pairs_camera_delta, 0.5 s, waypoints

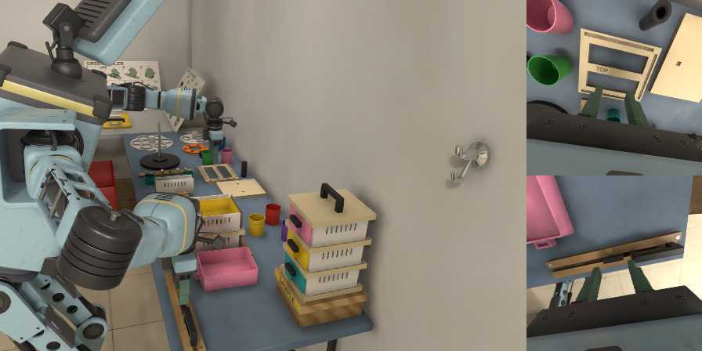R -191 270 1021, -7 91 40, 35 40 -85, 48. L -201 -75 1772, -7 91 40, 33 40 -85, 40. Base. Camera 738, 6 -91 -40

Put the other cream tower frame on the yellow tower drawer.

R: position x=+0 y=+0 z=+0 | L: position x=+13 y=+5 z=-11 rotation rx=-2.4 ry=+31.4 rz=+13.6 | base forward=+0 left=+0 turn_left=+0.0
